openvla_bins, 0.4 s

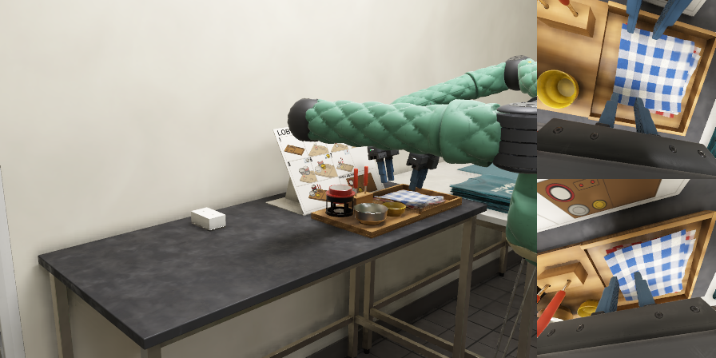R 406 -2 1941, 17 98 8, 76 -18 63, 27. L 482 21 1854, -14 89 42, 76 -18 63, 28. Base. Camera 583, -1 -97 -25

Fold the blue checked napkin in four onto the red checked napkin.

136 66 127 128 129 129 127 146 68 116 128 128 128 127 128 128 128
